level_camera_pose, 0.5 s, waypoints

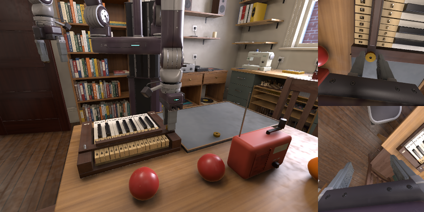R -448 46 661, 0 100 0, 96 0 -27, 94. L 40 254 473, 0 100 0, -33 0 94, 32. Base. Camera 341, 0 36 93, 100 -1 0
R388511415500600500596500473094 L510563368500600500467500594032 B500500500

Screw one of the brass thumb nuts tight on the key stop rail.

L510565368500600501440499580032
